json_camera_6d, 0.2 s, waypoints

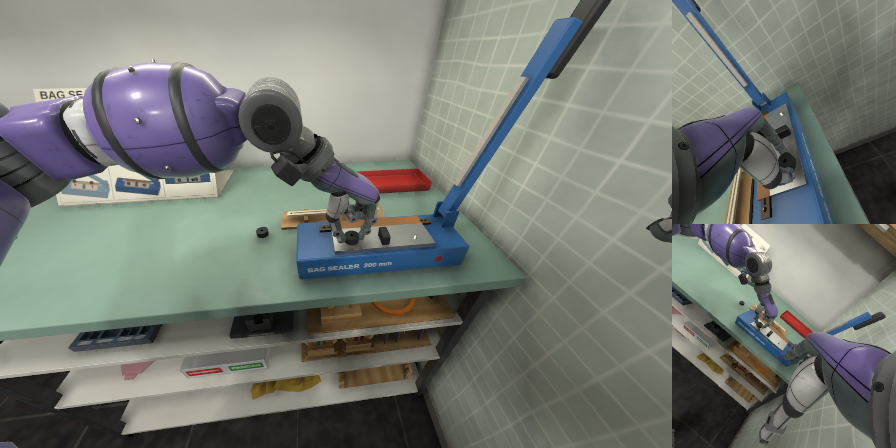R 217 33 84, 0 80 60, -26 -58 77, 96, tips 15 -12 123, 21 106 124, 4 106 125, -13 107 122. L 28 19 394, -1 80 60, -96 16 -23, 10, tips 14 -29 124, 15 -64 126, 7 -44 70, -10 -41 63. Base. Head 22 37. Camera 338, 0 -80 -61
{"right": {"position": [0.217, 0.033, 0.084], "rotation": [-0.966, 0.159, -0.205, -0.260, -0.581, 0.771], "gripper": 0.096, "thumb": [0.015, -0.012, 0.123], "index": [0.021, 0.106, 0.124], "middle": [0.004, 0.106, 0.125], "ring": [-0.013, 0.107, 0.122]}, "left": {"position": [0.028, 0.019, 0.394], "rotation": [0.284, 0.578, -0.765, -0.959, 0.163, -0.232], "gripper": 0.010, "thumb": [0.014, -0.029, 0.124], "index": [0.015, -0.064, 0.126], "middle": [0.007, -0.044, 0.070], "ring": [-0.010, -0.041, 0.063]}, "base": [0.000, 0.000, 0.000], "head": [0.380, 0.651]}

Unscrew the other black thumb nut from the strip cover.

{"right": {"position": [0.217, 0.033, 0.084], "rotation": [-0.966, 0.159, -0.205, -0.259, -0.581, 0.772], "gripper": 0.096, "thumb": [0.015, -0.012, 0.123], "index": [0.021, 0.106, 0.124], "middle": [0.004, 0.106, 0.125], "ring": [-0.013, 0.107, 0.122]}, "left": {"position": [0.029, 0.018, 0.393], "rotation": [0.899, 0.264, -0.349, -0.438, 0.541, -0.718], "gripper": 0.000, "thumb": [0.016, -0.042, 0.121], "index": [0.017, -0.049, 0.120], "middle": [0.007, -0.044, 0.066], "ring": [-0.010, -0.042, 0.058]}, "base": [0.000, 0.000, 0.000], "head": [0.380, 0.651]}
